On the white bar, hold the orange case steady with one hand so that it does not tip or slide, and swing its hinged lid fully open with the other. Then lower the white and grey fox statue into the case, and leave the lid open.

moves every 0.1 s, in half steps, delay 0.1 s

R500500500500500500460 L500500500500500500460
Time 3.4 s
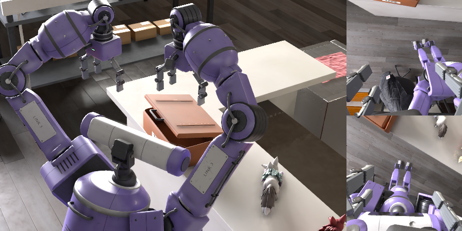C535 R513716595500600500570500429128e549696531 L452729635500600500570500429128e384710606

R502508504503500501460 L502506504499496498460
R502522510506502504460 L507514510499492494460e490514518
R507538519510504507500e535522495 L515526519499486487500e483530541
R509552529514506511500e550536499 L521536528497478484460e477546561
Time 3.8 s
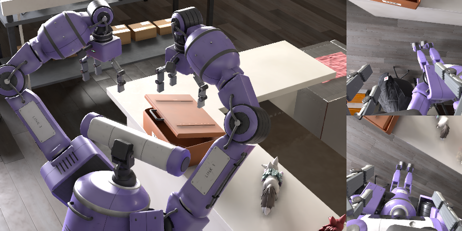C535 R514721597498600505569505428125e553698530 L453732637505600500575496433115e382713610

R510564535517508514460 L525542535495474480460e477552559
R511572539519508513460 L526544537494474478460
R510574535520508515460e560552492 L524544533497474479460
R510574535520508515460e560556492 L525542530497472479460
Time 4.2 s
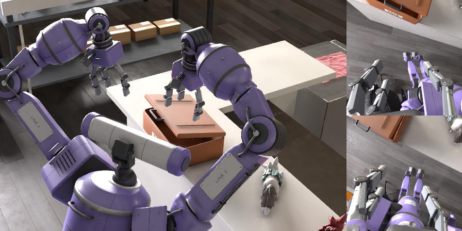C535 R516734604490598517564519426088e562705528 L458741644519598498584483448088e379721619

R513574538520508515460e552550483 L527544534497472479460
R513574538520508515460e545544477 L526544537497472479460
R510574537520508515474e540544477 L525544535496472478477
R510574537522508514500e536544479 L522544534496472478500e476524491
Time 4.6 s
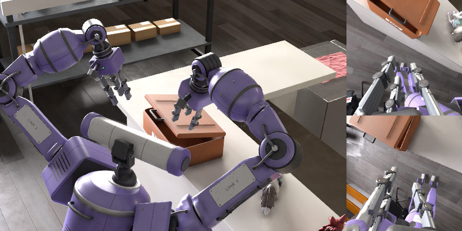C535 R519752613480592534555540427036e575718524 L465752652537593502589466470027e372729620

R510576537522508514500e535544480 L522544534497472479500e478524495
R511574539520508515500e531544481 L525542535497472479500e482512484
R513576538520508515500e528544485 L526546537497472479500e485506476
R513576538520508515500e527544487 L525544535497472479500e485514487
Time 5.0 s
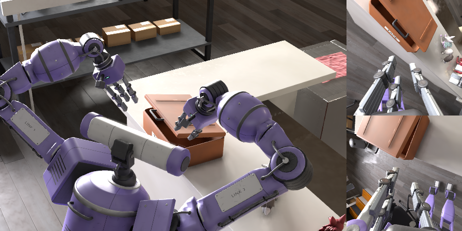C535 R521767621474584548547554430036e581725521 L470761659548587507587453487027e369732619

R513574538522508514500e524544491 L525542535497472479500e485516491
R512574541522508514500e523544494 L523544536497472479500e490506487
R514576540520508515500 L523544536497472479500e492496484
R513576538520510515500 L523544536497472479500
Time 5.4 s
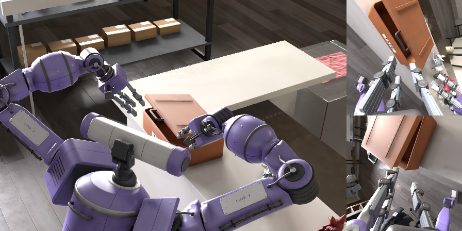C535 R523783629469572562536569438036e586735519 L475770667559579516579439507027e366735617

R513572534519510513500 L523544536497472479500
R510564531518506511500 L522540534498474481500
R507550525515504509500 L517532527499478483500
R507538519510504507500 L511524519499484487500
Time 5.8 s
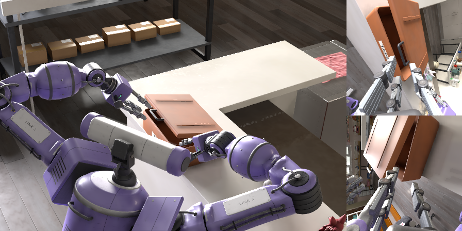C535 R525798636466559573526580447036e590745521 L481779674566570527566428523027e367733615

R505522511506504504500 L505514511499490494500
hold
R501502502
hold
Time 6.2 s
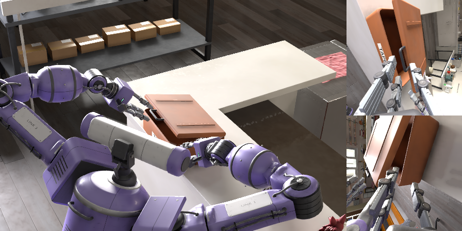C535 R526802638466556576523583449036e592751522 L482782676568567530561426527027e368731615

hold
hold
R496508511 L504508505
R490518522 L509514511
R487524530 L514520516
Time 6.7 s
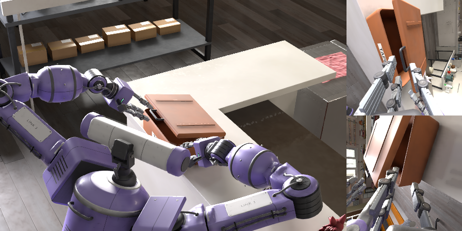C535 R526802639466556576523583449036e592751523 L482782676568567531561426527027e368731616

R488524532e497512537 L518524516
R489524529e495514537 L519522513
R487522528 L518518510
R488522526 L513516505
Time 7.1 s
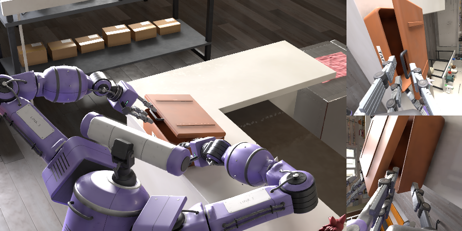C535 R523808646466556576523583449036e592755532 L486787680568567530561426527027e371731621

R490516522 L511510506
R495510513 L508506503
hold
L499500498
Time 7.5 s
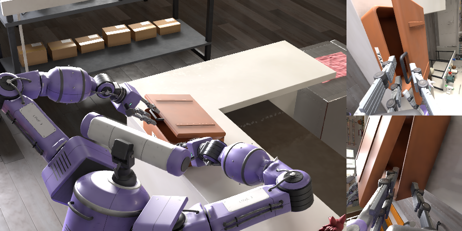C535 R521811650466556576523583449036e591759537 L488790681568567530561426527027e373731624

R500502500500500500482 L498500501500500500473
hold
hold
hold
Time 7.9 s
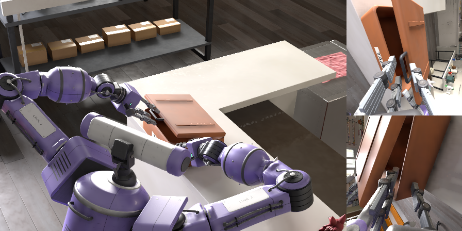C535 R521812650466556576523583449036e591759537 L488790681568567531561426527027e373731624

hold
hold
hold
hold
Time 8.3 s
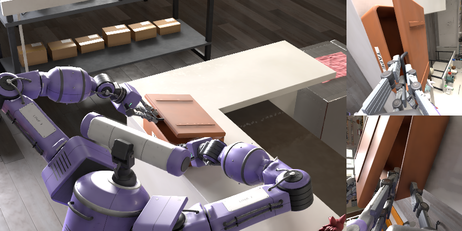C535 R521812650466557575523582448030e591758538 L488790681568567530561426528007e373731624

hold
hold
L505480502
L514460507
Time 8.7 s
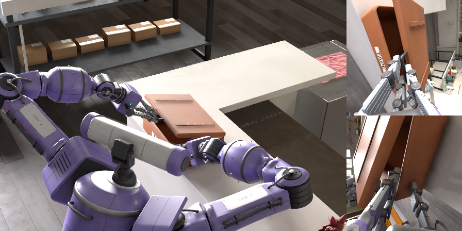C535 R521812650467558574524581447029e590757538 L488790681568567530561426528007e373731624

L528434513500502500500
L539420517501502502500
L543426517498500505500
L543440517497500508500
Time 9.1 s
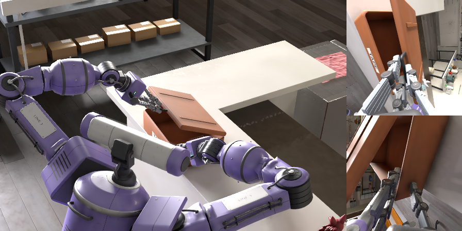C535 R521812650467558574524581447029e590757538 L493778683566569529563428528007e376733630

L541448518496502511500
L540454519495502509500e577622625
L541460521494500507500e598612611
L542460520494500507500e612570585
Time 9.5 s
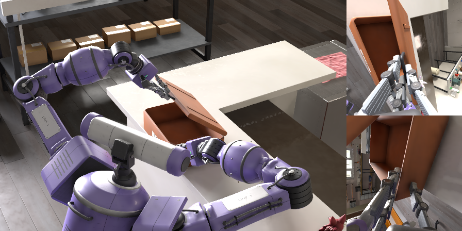C535 R521812650468558575524581447029e590757538 L501766687559576527570435531007e388751652

L545460521493500510500e614536562
L559456528493500514500e634506551
L576450536490500518500
L592454541491500519500e658460518
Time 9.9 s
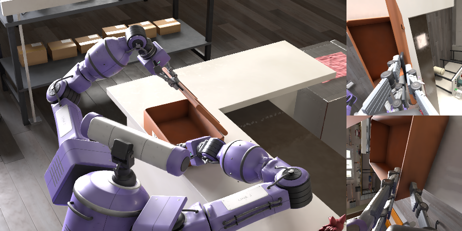C535 R521812651467558574524581447029e590757539 L510757691551583523576444534007e415760667

L594462542493500519500e639436495
Re505514491 L589474540494498516500e615428478
Re507514490 L584484538495498513500e602432468
L568492533498498510500
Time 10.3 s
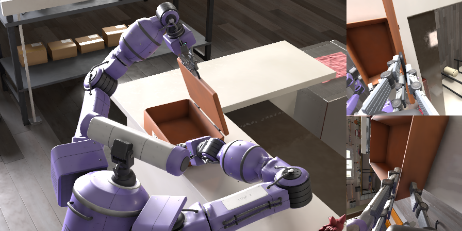C535 R521812651467558574524581447029e590757539 L528748699537592515584460537008e447747666

L556498527501498506500
L546502523502498504500
R500498500506498504515 L540504519502498504524
L526506514
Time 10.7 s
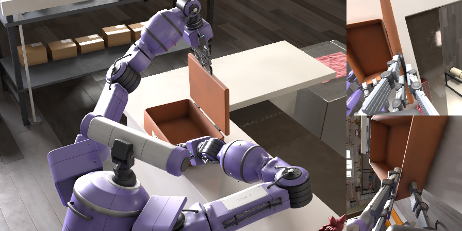C535 R521812651467558574524581447029e590757539 L540746704529595511587469539009e467737658

L515506509504498500500
hold
L501498502
R500500500
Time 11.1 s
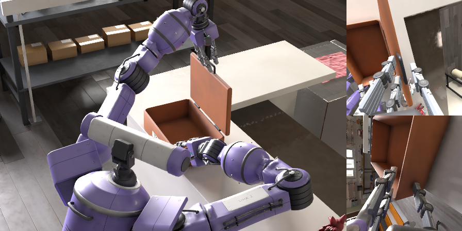C535 R521812651466556575523583449044e591758538 L544747706528595512587470539033e472736655

hold
hold
hold
R507490486 L495482498
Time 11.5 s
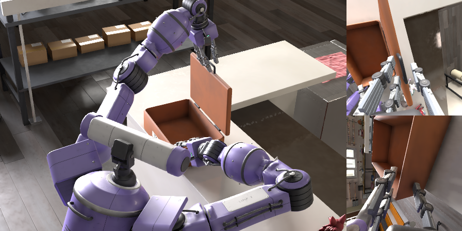C535 R521811651466556576523583449044e591759537 L543746705528595513587469539033e471736655

R514476467 L490462492500502500540
R524462447 L497460464501506502540
R534456431 L510478440500508504540
R547458425 L526512427499512507540e484508509
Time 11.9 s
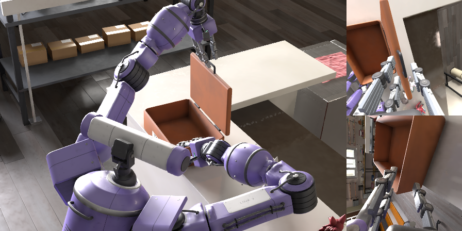C535 R524807644466556576523583449044e592755529 L542741703528595512588470537033e472732653

R555464424 L538542421498514510540e483508510
R560468424 L542556419498516510540e484506508
R560470424 L543556416497516508540e498508505
R561470423 L542554415497516508540
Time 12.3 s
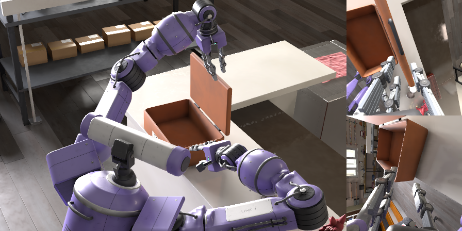C535 R535798627466555576523583449044e591747505 L549747686523597510593475528033e469733655

R561472423 L542556415497516508540
R563472422 L546554417497516508540
R561472423 L546554419497516508536
R562470425 L546554419497516508500
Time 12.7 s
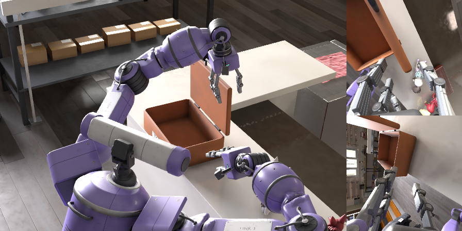C535 R549792610466555576523583449044e586750481 L559759667518598506597481517073e473737655

R564470424 L549552420497516508500
R563470422 L552552421497516508500
R564470424 L553552423499516507500
R562472425 L553552425499516507500
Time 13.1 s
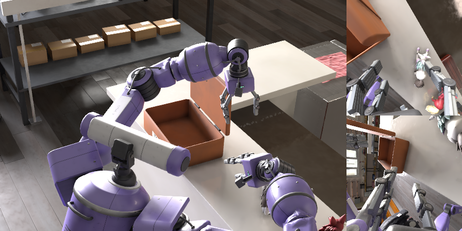C535 R562785593466555576523583449044e576750462 L569770649512599503599488505099e484741651

R561472423 L554552427498516510500
R563470422e463506458 L556554426498516510500
R564470424e471510465 L558552425499514507500
R561472428 L555550428500514504500
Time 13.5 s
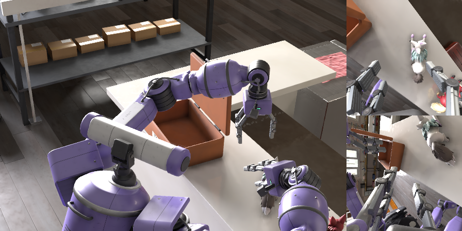C535 R576779576466556576523583449044e567750451 L581782633505600501600495493099e498746642

R555476433 L551544435500514504500
R542482448 L539538451498510505500
R529488467 L527524468499508503500
R515494484 L513512485
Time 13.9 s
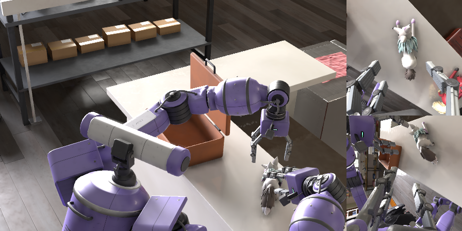C535 R588773561466555576523583450044e561751445 L593792617500600500599500483099e512751628

hold
hold
hold
L501514502
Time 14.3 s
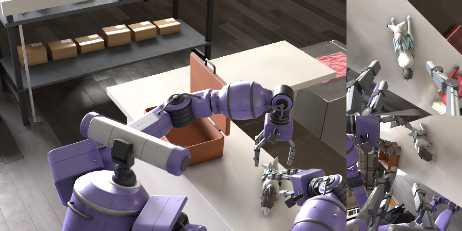C535 R589772560466556576523583449044e561751445 L594793616500600500598500482099e512751628

L504532505500498500500
L506554508
L505568506500498500500
L504576505
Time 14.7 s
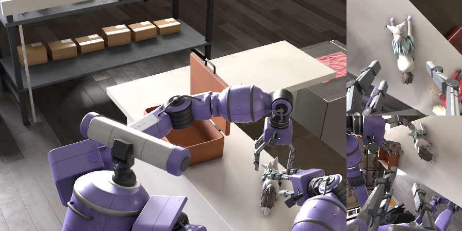C535 R589772560466556576523583449044e561751445 L594800617500600500598500483099e512754629

L503574501
L500562500
L500548500
L500536500
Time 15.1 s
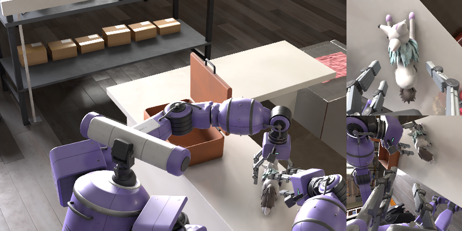C535 R589772560466556576523583449044e561751445 L595816618500600500599500483099e512763632

L500530500
L500516500
hold
hold
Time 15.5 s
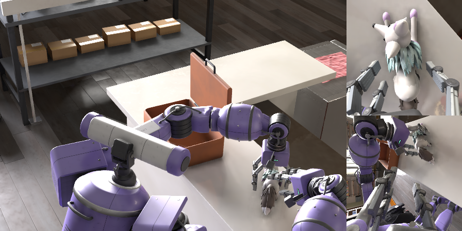C535 R589772560466556576523583449044e561751445 L595822618500600500599500483099e512766633

L500500500500500500460
L500500500500500500460
L500500500500500500460
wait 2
L500500500500500500460
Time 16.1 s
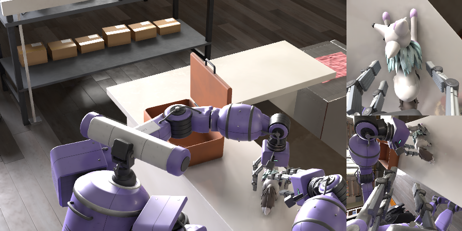C535 R589772560466556576523583449044e561751445 L595822618500600500599500483094e512766633

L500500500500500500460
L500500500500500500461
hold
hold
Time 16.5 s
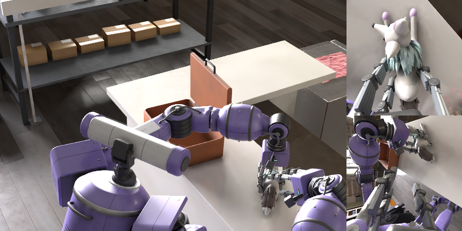C535 R589772560466556576523583449044e561751445 L595822618500600500599500483058e512766633

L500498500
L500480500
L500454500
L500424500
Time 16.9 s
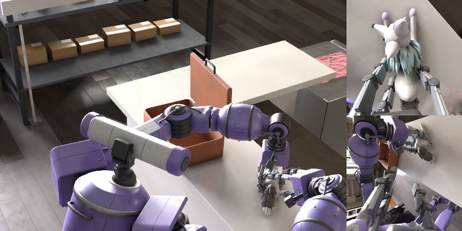C535 R589772560466556576523583449044e561751445 L595819618500600500599500483057e512764632

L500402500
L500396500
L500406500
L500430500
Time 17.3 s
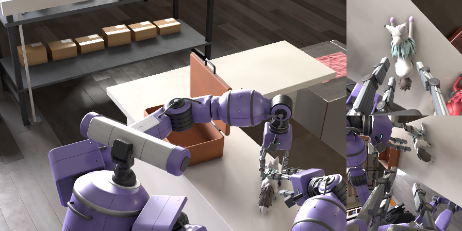C535 R589772560466556576523583449044e561751445 L595801618501600500599499483059e512755629

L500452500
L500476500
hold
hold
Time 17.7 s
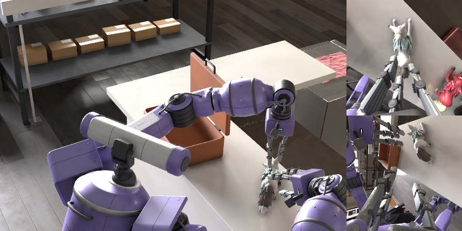C535 R589772560466556576523583449044e561751445 L595789618500600500599500483020e513749625

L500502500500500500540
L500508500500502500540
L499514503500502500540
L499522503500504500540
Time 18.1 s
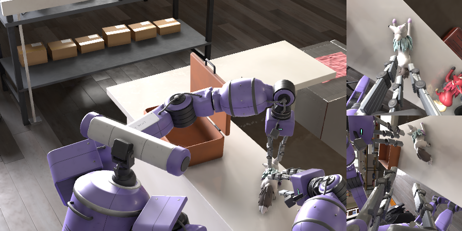C535 R589772560466556576523583449044e561751445 L595790618500600500599500483020e513749625

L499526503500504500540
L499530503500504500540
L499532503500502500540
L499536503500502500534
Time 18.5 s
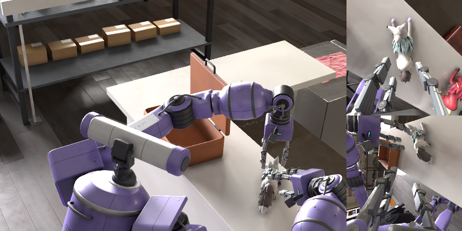C535 R589772560466556576523583449044e561751445 L594796618500600500598500480064e513752628

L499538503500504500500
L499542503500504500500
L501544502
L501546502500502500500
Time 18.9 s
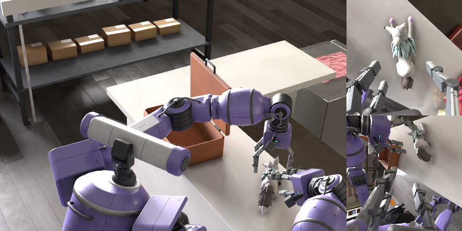C535 R589772560466556576523583449044e561751445 L594804619500600500597500478098e512757630

L500546500
L500546500
L500544500
L499538498
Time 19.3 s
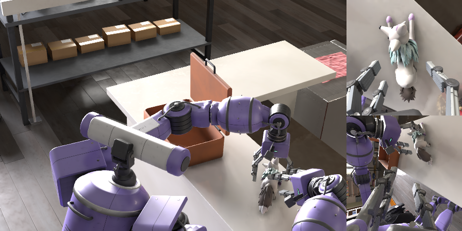C535 R589772560466556576523583449044e561751445 L594814619500600500597500477098e512762633

L500534500
L500526500
L500520500
hold
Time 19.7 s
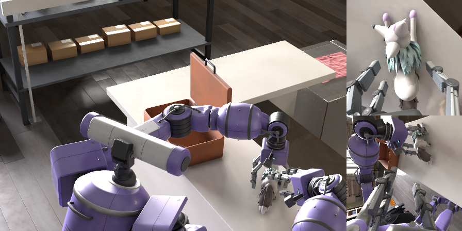C535 R589772560466556576523583449044e561751445 L594822619500600500597500477098e511767634

L500502500
L500500500500500500460
L500500500500500500460
L500500500500500500460
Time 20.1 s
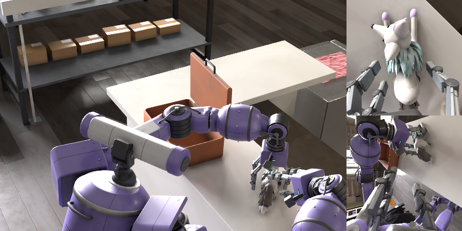C535 R589772560466556576523583449044e561751445 L594823619500600500597500477098e511767634

L500500500500500500460
L500500500500500500460
L500498500500500500460
L500500500500500500490
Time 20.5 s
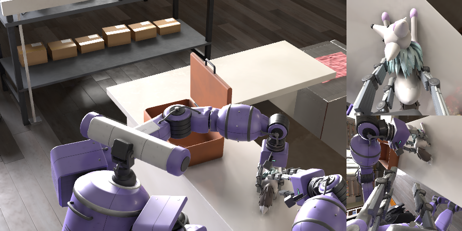C535 R589772560466556576523583449044e561751445 L594823619500600500597500477059e511767634

L500500500500500500490
L500500500500500500490
hold
hold
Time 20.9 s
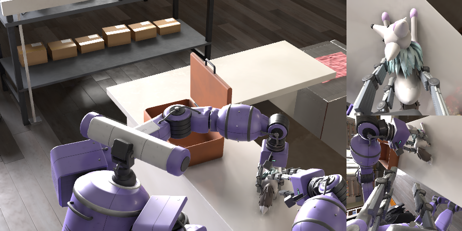C535 R589772560466556576523583449044e561751445 L594823619500600500597500477058e511767634

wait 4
L500484500
L500468500
L500452500
L499442498
L500424500
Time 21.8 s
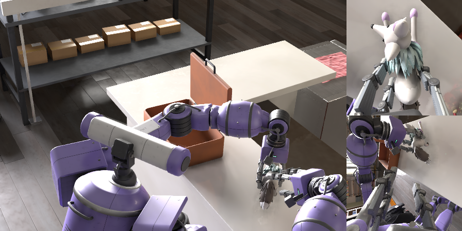C535 R589772560466556576523583449044e561751445 L594818619500600500597500477058e511764633

L500412500
L500412500
L499422498
L500440500
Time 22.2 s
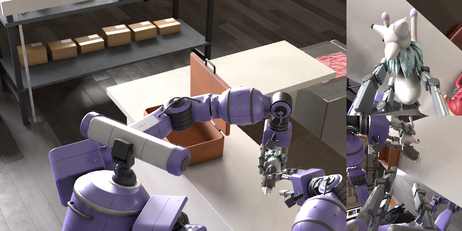C535 R589772560466556576523583449044e561751445 L594800619500600500597500477058e512755629

L500458500
L500480500
hold
hold
